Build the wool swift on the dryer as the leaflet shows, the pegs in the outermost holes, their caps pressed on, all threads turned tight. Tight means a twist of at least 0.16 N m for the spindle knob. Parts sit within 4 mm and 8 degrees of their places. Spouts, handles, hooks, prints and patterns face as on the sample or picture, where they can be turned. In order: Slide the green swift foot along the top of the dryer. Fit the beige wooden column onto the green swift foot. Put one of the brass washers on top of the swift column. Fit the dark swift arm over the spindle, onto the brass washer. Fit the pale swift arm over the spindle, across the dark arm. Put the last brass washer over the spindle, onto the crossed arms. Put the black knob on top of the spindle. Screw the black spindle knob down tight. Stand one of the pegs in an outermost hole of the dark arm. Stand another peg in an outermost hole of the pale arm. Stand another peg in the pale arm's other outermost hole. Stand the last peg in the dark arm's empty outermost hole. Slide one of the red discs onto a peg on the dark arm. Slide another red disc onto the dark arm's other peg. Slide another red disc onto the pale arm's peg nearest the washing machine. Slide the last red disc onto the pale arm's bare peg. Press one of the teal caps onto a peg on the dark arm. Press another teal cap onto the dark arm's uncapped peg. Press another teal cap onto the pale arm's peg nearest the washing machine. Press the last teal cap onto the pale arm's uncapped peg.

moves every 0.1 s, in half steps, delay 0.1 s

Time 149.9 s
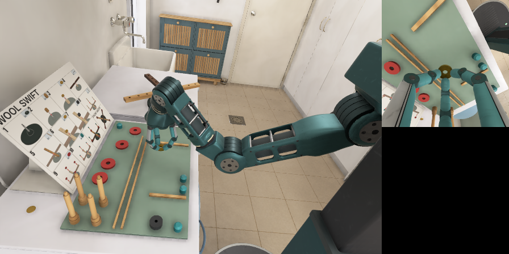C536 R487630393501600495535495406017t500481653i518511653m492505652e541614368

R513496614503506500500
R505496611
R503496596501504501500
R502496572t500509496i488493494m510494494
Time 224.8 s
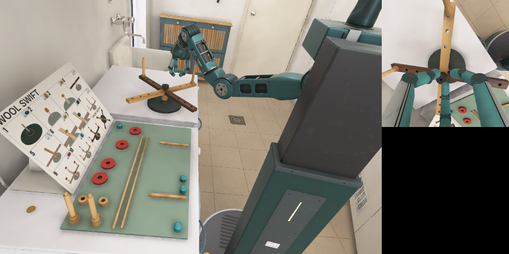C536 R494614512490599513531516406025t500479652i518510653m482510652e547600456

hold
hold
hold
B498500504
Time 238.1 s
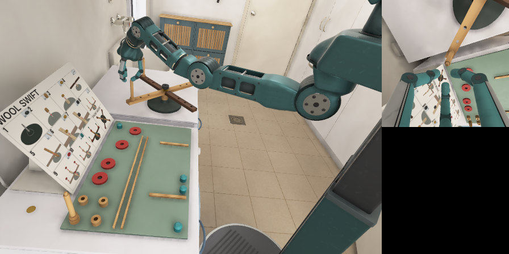C536 R442605466485599505563514424026t500479652i518511653m482511653e518573421

R454498392499480496500
R457500392500480497500
R462500390499480496500
R465500387499480496500
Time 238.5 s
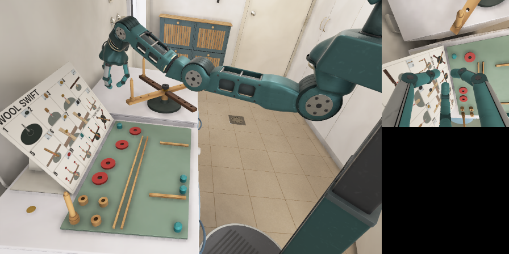C536 R433604444487599503574512433026t500479652i518511653m482511653e513570410

R470500386499480496500
R473502386499480496500
R478500386500480497500
R481500386500480497500
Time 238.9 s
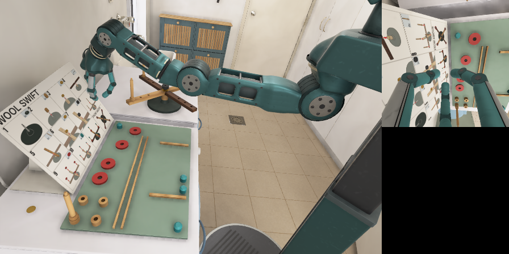C536 R427604420490600501583509444026t500479652i518511653m482511653e509569398

R487502384499480496500
R491500385499480496500
R495500384499480496500
R498500384500480497500
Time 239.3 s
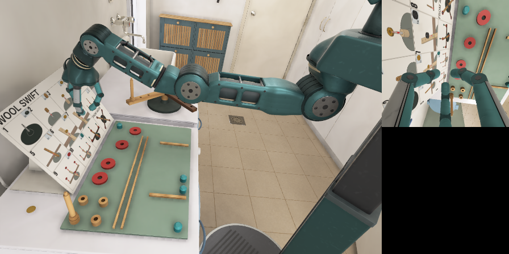C536 R424605396493600500590506457026t500479652i518511653m482511653e507568386

R502500383500480497500
R507502384500480497500
R511506386500482494500
R515512384500482494500
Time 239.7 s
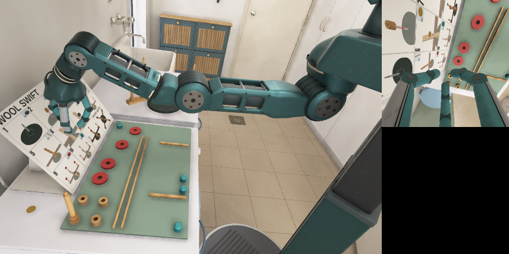C536 R425605372495600499595504470026t500479652i518511653m482511653e507568374

R518520387500480497500
R522530389500480497500
R526538393502480496500
R529542399502482496500
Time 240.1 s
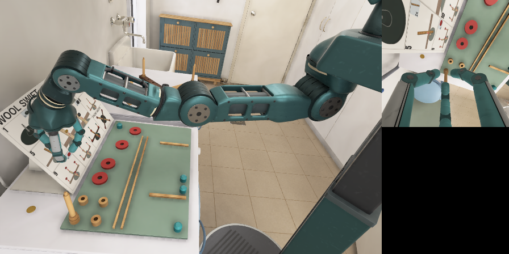C536 R429610349498600499599502483026t500479652i518511653m482511653e509570362

R525540416500484497500
R520530437499488499500
R512516466
R506506489500498500500
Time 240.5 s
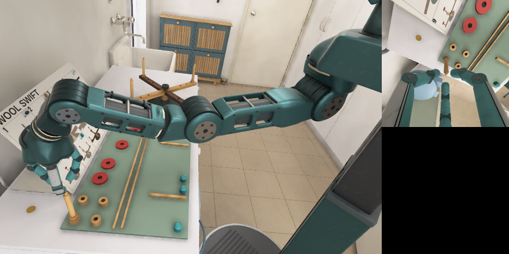C536 R433617333500600500600500494026t500479652i518511653m482511653e512575353

hold
hold
hold
hold
R503520500
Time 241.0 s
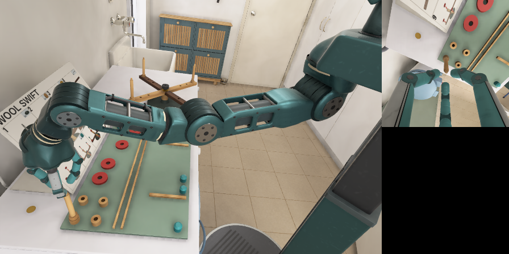C536 R434617333500600500600500494026t500479652i518511653m482511653e512576352

R504542499
R504560499
R501562499t500502501i497498500m503498500
R501552501t500504501i495497500m505497500
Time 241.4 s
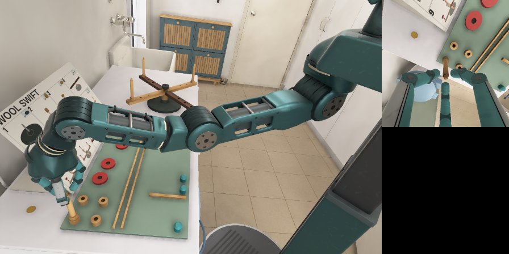C536 R434626333500600500600500494025t500479652i518510653m482511653e513581352

R501534501
R501516501t500506500i495497500m505497500
R500506500t500506500i495497500m505497500
Rt500506500i495497500m505497500
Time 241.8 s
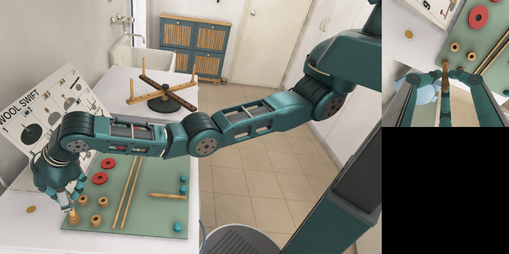C536 R435632333500600500600500494013t500484653i513507653m487507653e514586353

Rt500502499i498499499m502499499
Rt500514492i483490488m517490488
Rt500525483i469482474m531482474
Rt500533476i462478462m538478462
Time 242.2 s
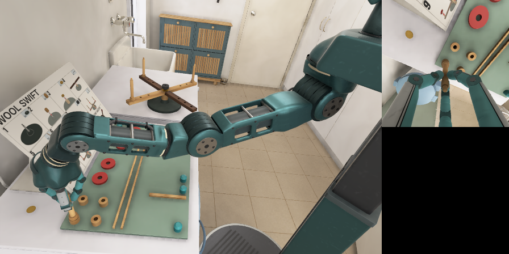C536 R434632333500600500600500494008t500487652i511506652m489506652e514586353

Ri463478464m537478464
R500496500t500531478
R500482500
R501464499
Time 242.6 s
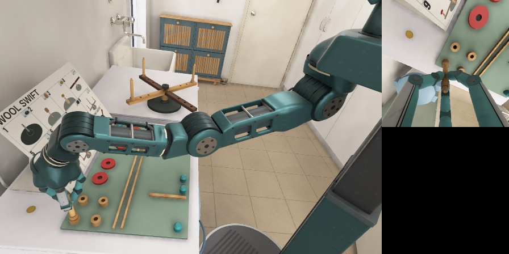C536 R434632333500600500600500494006t500488652i510506652m490506652e514585353

R509440492
R520420481
R535410470
R544416465501502499500
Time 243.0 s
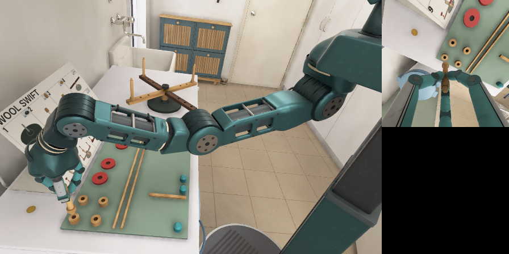C536 R437619330500600500600500494006t500488652i510506652m490506652e514583351

R542432469
R535450476
R520474489
hold
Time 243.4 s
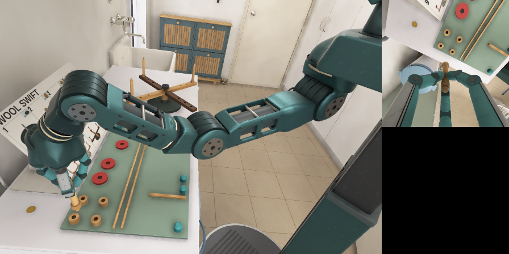C536 R445606324500600501600500493006t500488652i510506652m490506652e515581346

hold
hold
hold
hold
B500500498
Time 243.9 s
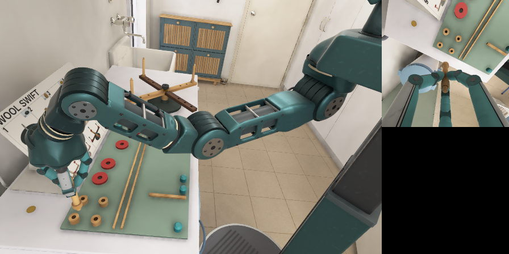C536 R445606324500600501600500493006t500488652i510506652m490506652e515580346

R500500500 B499500493
B497500484
B496500474
R501498501 B495500465
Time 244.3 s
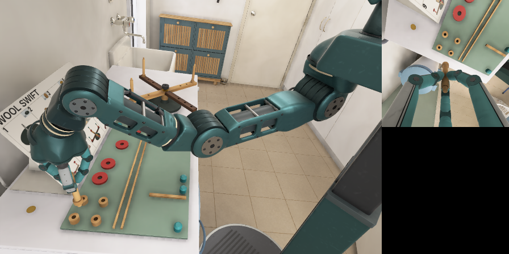C536 R444606328500600501600500490006t500488652i510506652m490506652e515580347

B493500457
R500500503 B492500449
R500500503500502500500 B491500441
B490501435
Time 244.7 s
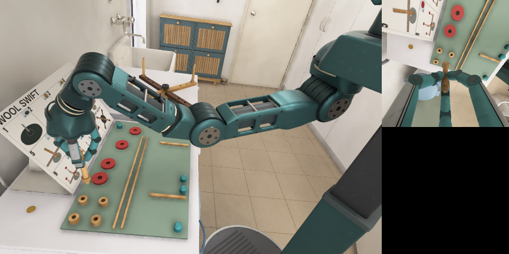C536 R443606347500600501597500477006t500488652i510506652m490506652e515580356

B489501430
B488501425
B487501421
B487501417
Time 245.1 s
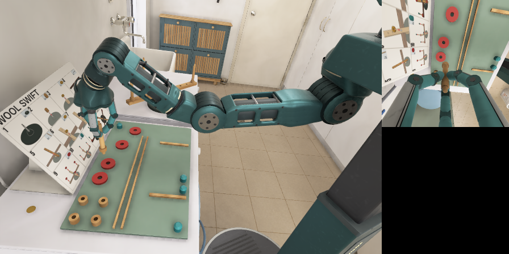C536 R445606377501600500590500457006t500488652i510506652m490506652e518580370

R501500501 B487501414
R501500501 B486501412
B486501412
B486501412
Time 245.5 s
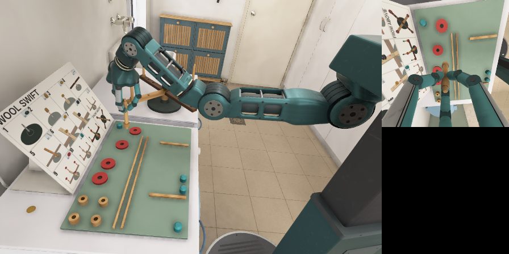C536 R457606412501600500577500437006t500488652i510506652m490506652e525580387

B487501413
B487501416
B487501419
B488501423
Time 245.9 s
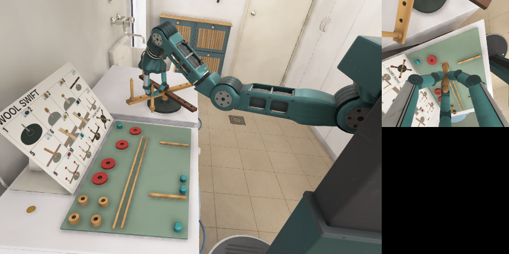C536 R476606442501600500560500420006t500488652i510506652m490506652e536580402

B489501427
B490501434
R500500500 B490501440
R499500499 B491501448
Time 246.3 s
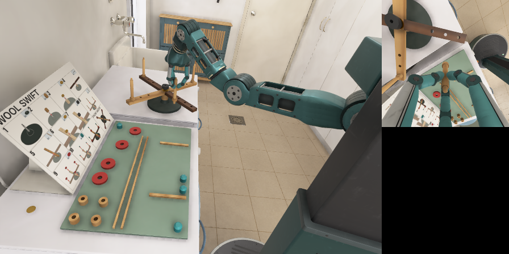C536 R497606464501600500542500409006t500488652i510506652m490506652e549580412

B493501455
B494501463
R499500499 B496500471
B497500480
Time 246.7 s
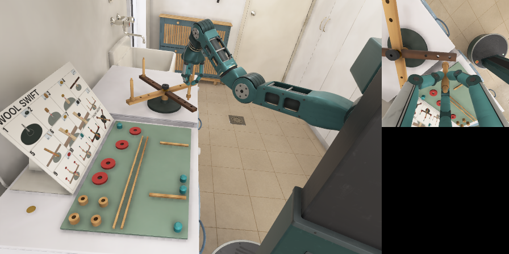C536 R512606474501600500531500405006t500488652i510506652m490506652e557581417

B499500489
R497500500
hold
hold
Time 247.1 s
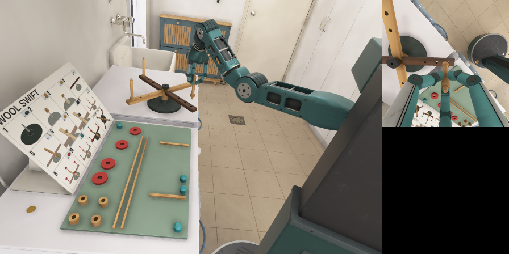C536 R515606476501600500528500404006t500488652i510506652m490506652e560580418

hold
R498506489
R495514477
R495518472501500501500
R497512476
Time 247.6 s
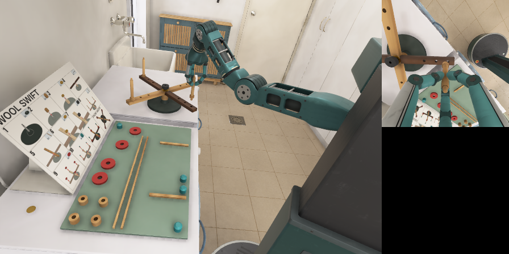C536 R514607474501600500528500404006t500488652i510506652m490506652e559583417

R499508484
hold
hold
hold
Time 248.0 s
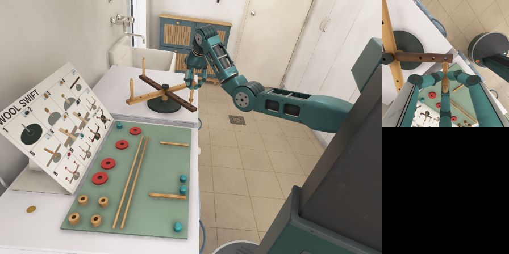C536 R514609470500600501528501404006t500488652i510506652m490506652e559587415

hold
hold
R501498501
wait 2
R500500500
hold
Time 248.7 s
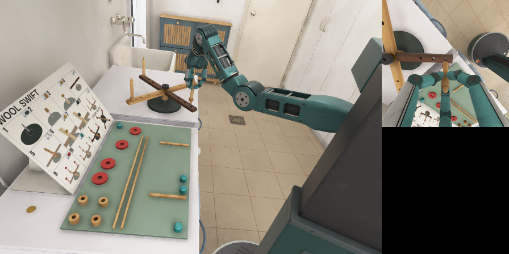C536 R514609471500600501528500404006t500488652i510506652m490506652e559587415

R500500500
R507506504
R511512509
R510520507
R504522502i462480465m537480465
R501524499i462480465m537480465
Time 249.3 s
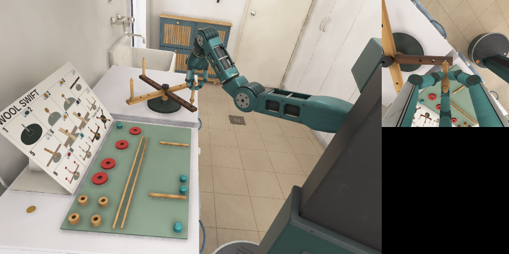C536 R515611472500600501528501404006t500488652i510506652m490506652e560589415

R500522500i462480465m537480465
R501524499i462480465m537480465
R503528497i462480465m537480465
R504530496i462480465m537480465
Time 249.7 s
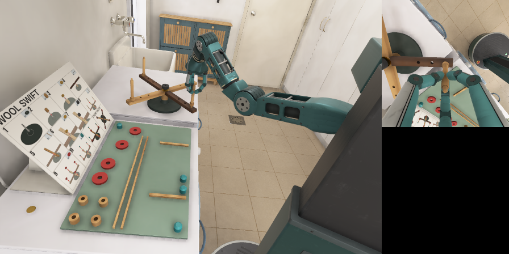C536 R515616472500600501528501404006t500488652i510506652m490506652e561592415

R507534493i462480465m537480465
R506534495i462480465m537480465
R503534497i462480464m537480465
R500528500i462480464m537480465
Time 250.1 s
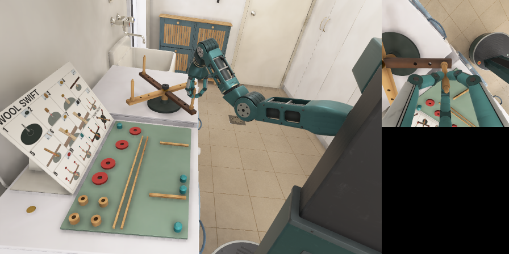C536 R516621471499600501528502404006t500489651i510506652m490506651e562597414

Ri462480464m537480465
R500508500i462480464m537480465
R500498500i462480464m537480465
R500498500i462480464m537480465
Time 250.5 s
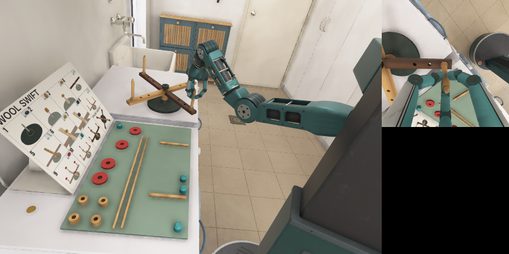C536 R516621471499600502528502404006t500489651i510506652m490506651e562597413

Ri462480464m537480465
Ri462480464m538480465
Ri462480464m538480465
R500502500i462480464m538480465
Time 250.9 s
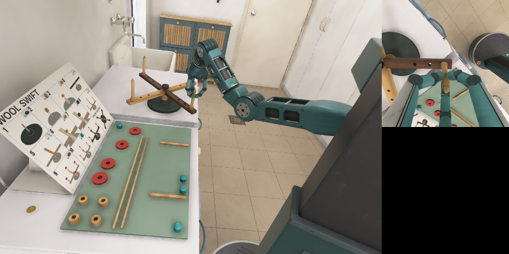C536 R516620471500600501528501404006t500489651i510506652m490506651e562596414

R497492503i462480464m538480465
R494482505t500524485i469484475m530484476
R494482505t500508496i488494494m512494494
Rt500499500i500500501m500500501
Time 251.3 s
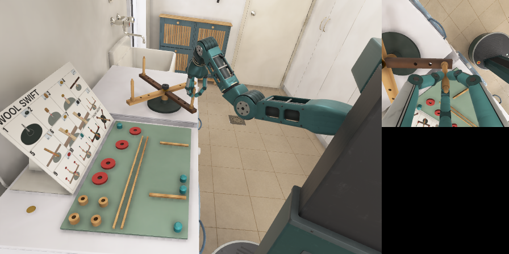C536 R515619471500600501528501404006t500488651i510506652m490506651e561594414

R500496500i501501500m499500500
Rt500499499i501501499m499501499
Rt500499499i501501499m499501499
Rt500495499i505503499m495503499
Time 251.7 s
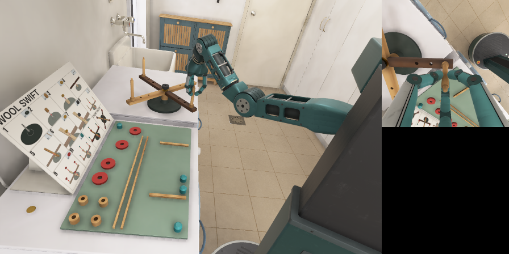C536 R515617472500600501528501404012t500485652i512507652m488507652e561593415

Rt500493500i506504500m494504500
Rt500495501
R501496501
R501476501
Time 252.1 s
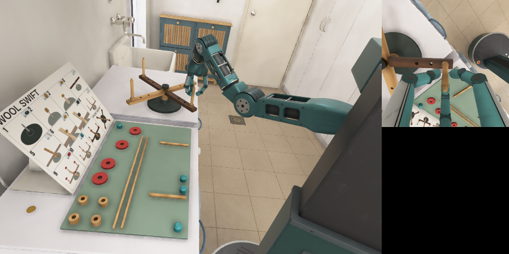C536 R515617472500600501528501404024t500479652i517510652m483510652e561593415

R499452499t500496500i503502500m497502500
R493432487t500491500i508505500m492505500
R487428474500502500500t500486500i512507500m488507500
R483444467t500489500
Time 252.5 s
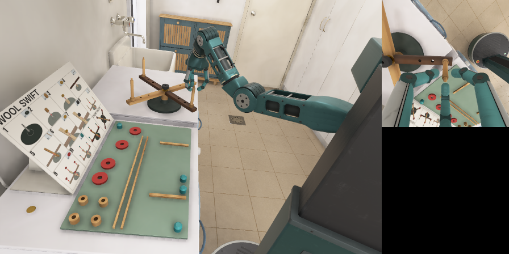C536 R515609471500600500528500404033t500475652i521512652m479512652e559588415

R481468465
R487488477i503502500
hold
hold
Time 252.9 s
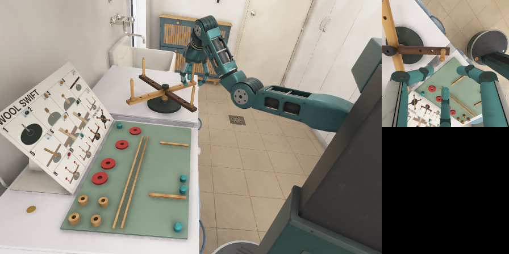C536 R511601465500600501527501404054t500464652i531518652m469518652e556583413

hold
hold
hold
B504500505
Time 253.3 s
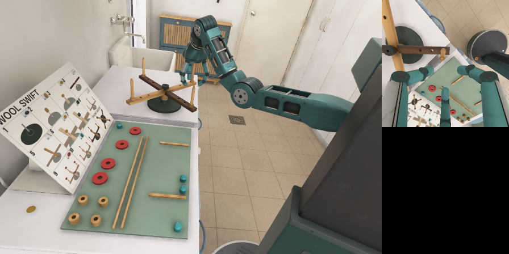C536 R511601465500600501527501404055t500464652i532518652m469518652e556583413

B512500514
B522500526
R501502504 B531501536
B539502547
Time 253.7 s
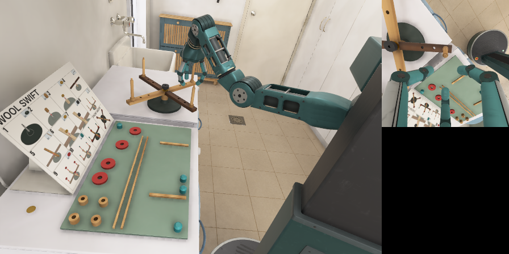C536 R508601465500600501532501405055t500464652i532518652m469518652e555583415

R499502501 B547502556
B554503562
B560504568
B565504575
